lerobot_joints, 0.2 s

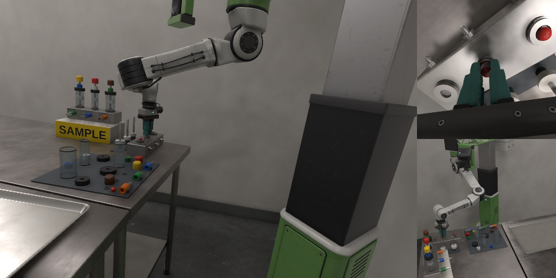R joints -71 69 99 91 -69 -82 -48, 765 159 88, 0 0 -100, -41 91 0, 14. Torso joints 557. Base. Camera -314 545 373, 79 -56 -24, -55 -83 12
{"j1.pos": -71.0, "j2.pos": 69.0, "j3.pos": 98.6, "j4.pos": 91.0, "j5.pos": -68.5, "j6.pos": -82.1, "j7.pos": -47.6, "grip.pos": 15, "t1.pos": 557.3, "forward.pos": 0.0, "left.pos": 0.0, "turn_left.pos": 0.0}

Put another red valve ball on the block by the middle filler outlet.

{"j1.pos": -71.0, "j2.pos": 68.7, "j3.pos": 98.8, "j4.pos": 90.9, "j5.pos": -68.2, "j6.pos": -81.9, "j7.pos": -47.5, "grip.pos": 9, "t1.pos": 557.4, "forward.pos": 0.0, "left.pos": 0.1, "turn_left.pos": 0.0}
